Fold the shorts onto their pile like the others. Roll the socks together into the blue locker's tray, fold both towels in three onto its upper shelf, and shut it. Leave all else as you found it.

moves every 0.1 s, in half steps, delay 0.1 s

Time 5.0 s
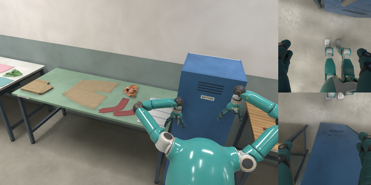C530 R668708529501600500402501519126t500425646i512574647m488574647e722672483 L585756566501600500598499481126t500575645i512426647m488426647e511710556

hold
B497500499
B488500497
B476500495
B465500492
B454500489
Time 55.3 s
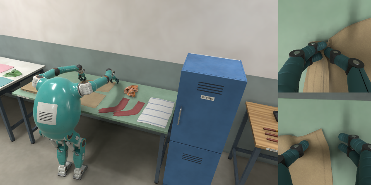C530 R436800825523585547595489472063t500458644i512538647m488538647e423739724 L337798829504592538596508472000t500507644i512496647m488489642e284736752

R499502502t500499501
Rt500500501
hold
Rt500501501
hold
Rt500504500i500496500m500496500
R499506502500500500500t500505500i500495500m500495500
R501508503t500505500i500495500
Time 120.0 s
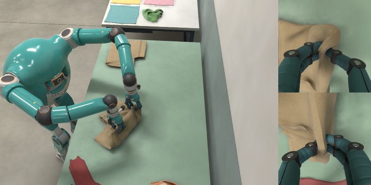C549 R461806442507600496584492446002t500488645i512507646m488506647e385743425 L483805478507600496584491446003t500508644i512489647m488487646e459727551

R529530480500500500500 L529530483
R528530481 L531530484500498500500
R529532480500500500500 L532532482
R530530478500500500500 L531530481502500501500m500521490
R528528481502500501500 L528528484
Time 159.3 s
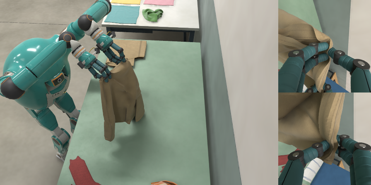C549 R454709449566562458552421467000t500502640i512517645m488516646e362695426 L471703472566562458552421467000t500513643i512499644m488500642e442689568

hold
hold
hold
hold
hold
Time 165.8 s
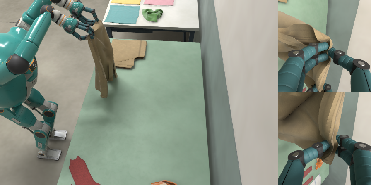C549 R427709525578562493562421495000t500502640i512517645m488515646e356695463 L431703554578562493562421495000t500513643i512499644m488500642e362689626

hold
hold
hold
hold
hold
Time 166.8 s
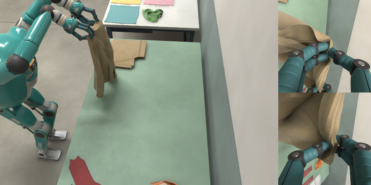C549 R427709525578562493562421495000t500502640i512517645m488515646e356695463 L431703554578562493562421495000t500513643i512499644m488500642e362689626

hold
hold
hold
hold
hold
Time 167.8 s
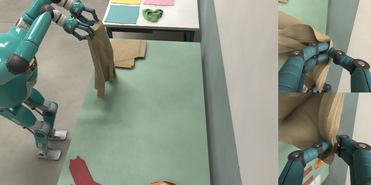C549 R427709525578562493562421495000t500502640i512517645m488515646e356695463 L431703554578562493562421495000t500513643i512499644m488500642e362689626

hold
hold
hold
hold
hold
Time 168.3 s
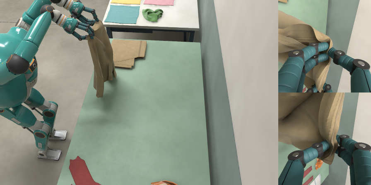C549 R427709525578562493562421495000t500502640i512517645m488515646e356695463 L431703554578562493562421495000t500513643i512499644m488500642e362689626

hold
hold
hold
hold
hold
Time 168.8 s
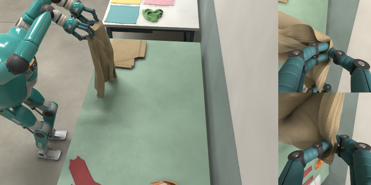C549 R427709525578562493562421495000t500502640i512517645m488515646e356695463 L431703554578562493562421495000t500513643i512499644m488500642e362689626

hold
hold
hold
hold
hold
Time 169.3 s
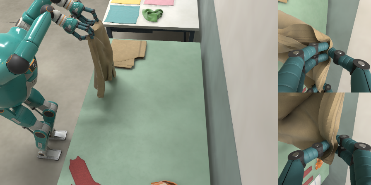C549 R427709525578562493562421495000t500502640i512517645m488515646e356695463 L431703554578562493562421495000t500513643i512499644m488500642e362689626

hold
hold
hold
hold
hold
hold
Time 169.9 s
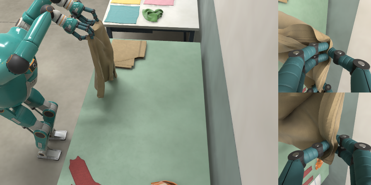C549 R427709525578562493562421495000t500502640i512517645m488515646e356695463 L431703554578562493562421495000t500513643i512499644m488500642e362689626

hold
hold
R486508489 L488508490
R476518478 L476516478
R471522472 L470520473
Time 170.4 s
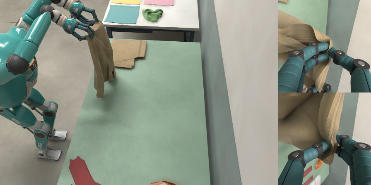C549 R425711523578562493561421495000t500502640i512517645m488515646e355696460 L429705552578562493562421495000t500513643i512499644m488500642e362689625

R471522472 L472520475
R472522475 L473520476500498500500e508504486
R478524477 L476522478e515510484
R498526486 L499526489e518516491
R520528498500498503500 L521528499500500503500
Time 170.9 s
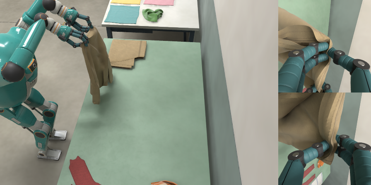C549 R419717517579561493561421495000t500502640i512517645m488515646e353698451 L423710546578562493561421495000t500513643i512499644m488500642e364690622

R532530505501498506500 L533532506501500506500
R535530505 L535530508
R533530503500500503500 L533530506500498503500
R533528503500500503500 L533530503500498503500
R533528503500500503500 L535532505500500503500
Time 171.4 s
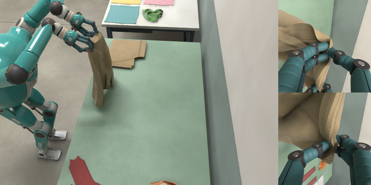C549 R427725518576564494564423495000t500502640i512517645m488515646e357703453 L431718547576564494564423495000t500513643i512499644m488500642e368695622

R535530505500500503500 L533530506500500503500
R535530505502500504500 L533530506499500504500
R532528505500500503500 L533530506500500503500
R533530503500500503500 L535532505500500503500
R534530502 L535530505
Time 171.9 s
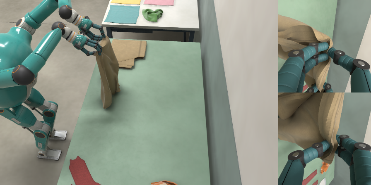C549 R437734519574567494567426495000t500502640i512517645m488515646e361707457 L441728548574567494567426494000t500513643i512499644m488500642e372700621

R536530503 L535530505
R536532503499500502500 L535530505502498501500
R534530502 L535530505
R536532500502500501500 L536532503499500502500e509514495
R536530503502500501500 L536532503499500502500
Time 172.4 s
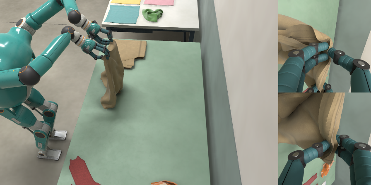C549 R445742520573568494568427495000t500502640i512517645m488515646e366712460 L449735549573568495568427494000t500513643i512499644m488500642e376705620

R536532503 L535530505
R536530503 L535530505502500501500
R536530503500498503500 L535532505500500503500
R536530500 L535530505
R534532502 L535530505
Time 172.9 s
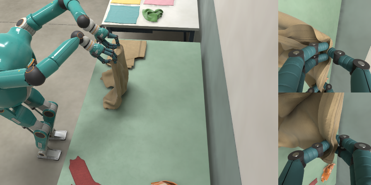C549 R455750521571570494570428495000t500502640i512517645m488515646e369717465 L459744549571570494570428494000t500513643i512499644m488500642e379711617

R536532503500500500500 L533530503500500500500
R536532503 L535532505
R537530502500500500500 L536530503
R533530501 L533528503500498503500
R520518501502500501500 L520516503
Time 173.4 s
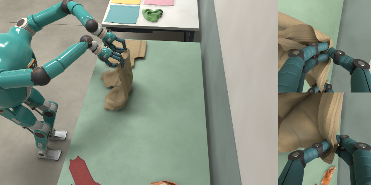C549 R465759522571570494570429495000t500502640i512517645m488515646e373723471 L468753550571570494570429494000t500513643i512499644m488500642e382717613

L507506501500500500500
R500498500500500500500
hold
L499498502
hold
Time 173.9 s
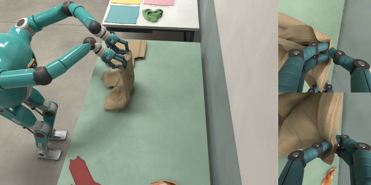C549 R466760522570571494571429494000t500502640i512517645m488515646e373724471 L470754550570571495571429494000t500513643i512499644m488500642e382717613

hold
hold
hold
hold
hold
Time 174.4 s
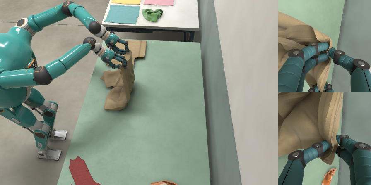C549 R466760522570571494571429494000t500502640i512517645m488515646e373724471 L470754550570571495571429494000t500513643i512499644m488500642e382717613

hold
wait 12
R498500499 B501500500
R496500499 L497498500
R496500499 L494498501 B502500500
R493500499 L492496501 B504500500
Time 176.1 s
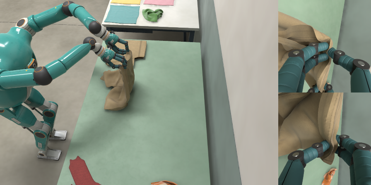C549 R466760522570571494571429494000t500502640i512517645m488515646e374724471 L470754550570571494571430494000t500513643i512499644m488500642e383717613

R490498500 L489496501 B505500500
R490500500 L489498501 B506500500
R487500500 L486498502 B506500500
R484498500 L486498502 B507500500
R482500501 L483498502 B508500500
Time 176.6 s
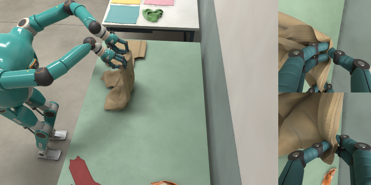C549 R466760522570571494570429494000t500502640i512517645m488515646e376723468 L470754550570571494571429494000t500513643i512499644m488500642e385716615

R482500501 L482498501 B509500500
R482500501 L480500502 B510500501
R479500501 L479500504 B511500501
R476500501 L478498502 B512500500
R476500501 L473498502 B512500500
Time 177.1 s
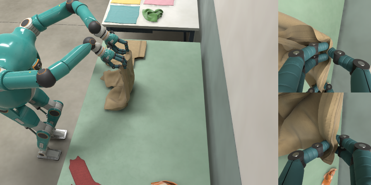C549 R466760522571571495570429494000t500502640i512517645m488515646e381722465 L470754551570571494571429494000t500513643i512499644m488500642e390715618

R474500500 L473500502e492488514 B513500500
R472498500e492488488 L472498503e492488514 B514500501
R470500502 L470498502e492488514 B514500501
R470500502 L470500502 B514500500
R468502502 L469500503500500500500 B515500500
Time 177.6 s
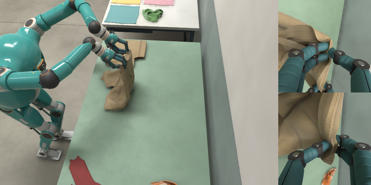C549 R466760522571571495570429494000t500502640i512517645m488515646e386719461 L470754550570571495571429495000t500513643i512499644m488500642e395712621

R469500501 L469500503 B516500500
R468500502 L468498502 B516500501
R468500502 L468498502 B517500501
R465500502 L465498502 B517500500
R466500501 L465498502 B517500500
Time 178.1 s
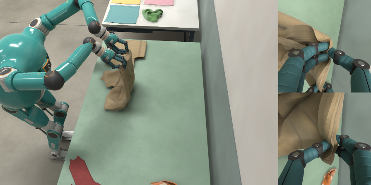C549 R466760522571571495570429495000t500502640i512517645m488515646e393718457 L470754551571571494570429495000t500513643i512499644m488500642e402710624

R465500502 L465500502 B517500500
R465498502 L466500504 B517499501
R465500502 L466498504 B517499501
R466500501 L466498501 B517500501
R466500501499502502500 L466500501e491488508 B517500500
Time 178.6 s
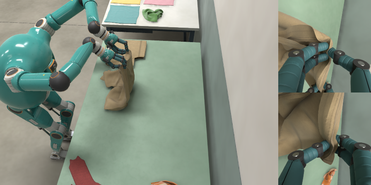C549 R465760522571571495570429495000t500502640i512517645m488515646e401716454 L469754550571571495570429495000t500513643i512499644m488500642e409709627

R466500504 L466500504e489486507 B517500500
R466502504 L466500504 B517500500
R466500501 L468500502 B516500500
R466498501 L468496502 B516500501
R468500502500500500500 L468498502 B516500501
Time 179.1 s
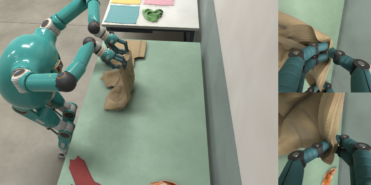C549 R465760522570571494571429494000t500502640i512517645m488515646e409715452 L469754550571571495571429495000t500513643i512499644m488500642e416707628

R469500503 L469500503500500500500 B516500500
R470500502 L470502502 B515500500
R470500502 L470500502 B514500501
R470500502 L470498502 B514500501
R473500502 L473498502 B513500500
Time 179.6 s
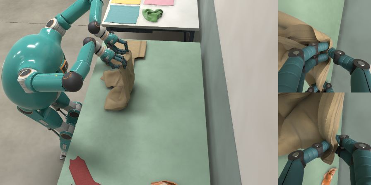C549 R465760522570571495571429495000t500502640i512517645m488515646e417714451 L469754551571571495570429495000t500513643i512499644m488500642e423705629

R476500501 L476500501 B513500500
R476500501 L478500502 B512500500
R476500501e496488502 L478498502e492488504 B511500500
R478500502 L479498501 B510500500
R480500502 L480500502 B509500501
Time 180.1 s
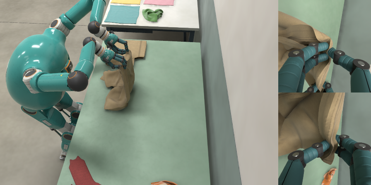C549 R465760522570571495571429494000t500502640i512517645m488515646e422711451 L469754551571571495570429495000t500513643i512499644m488500642e428703629

R482502501 L483500502 B509500501
R484500500 L484500500 B508500500
R487500500 L487500500 B507500500
R487498500 L487500500 B506500500
R489498501 L489498501 B505500500
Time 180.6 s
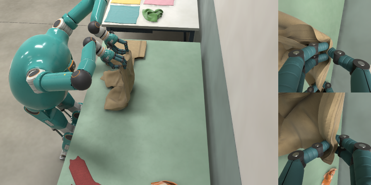C549 R466760522570571495571429495000t500502640i512517645m488515646e426711451 L469754551570571495571429495000t500513643i512499644m488500642e431703628

R492500501 L493498502 B504500500
R494500501 L496498502
R494500501 L496500502 B502500500
hold
hold
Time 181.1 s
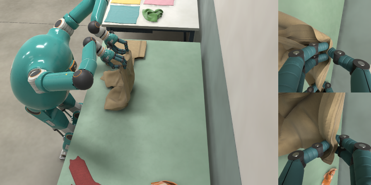C549 R465760522570571495571429495000t500502640i512517645m488515646e428711451 L469754551570571495571429495000t500513643i512499644m488500642e432702628

L500500500
hold
hold
hold
hold
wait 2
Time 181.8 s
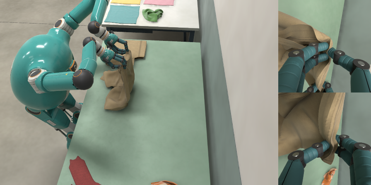C549 R465760522570571495571430495000t500502640i512517645m488515646e428711451 L469754551570571495571429495000t500513643i512499644m488500642e432702628

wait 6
R520508498 L518508499
R538516497500500503500 L538518497500500503500
R547522496 L547522496
R545520495500500503500 L545520498500500503500
R542520495 L544520497
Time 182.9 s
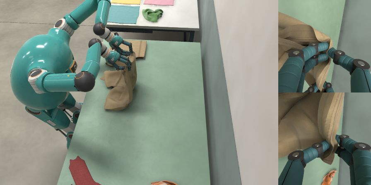C549 R476765521569573494572431494000t500502640i512516645m488515646e429715450 L479759550569573495572431495000t500513643i512499644m488500642e435706628

R542518495 L544520497500500503500
R545518495500500503500 L545518498e509512492
R545520495 L545520498e509510489
R544520497500500503500 L544520497502500501500
R541518497 L541518497500500503500
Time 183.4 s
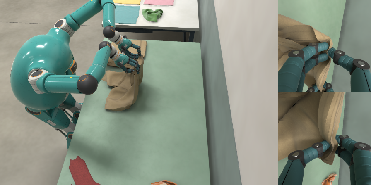C549 R486770521567574494574433494000t500502640i512516645m488515646e432719451 L490764549567574495574433494000t500513643i512499644m488500642e438711625

R525512497 L526512500
hold
hold
hold
hold
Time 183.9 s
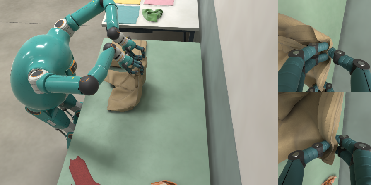C549 R490771520567574494574433494000t500502640i512516645m488515646e432721451 L493765549567574495574433494000t500513643i512499644m488500642e439712625

hold
hold
L500498500
B500499500
B500496500
B501490500
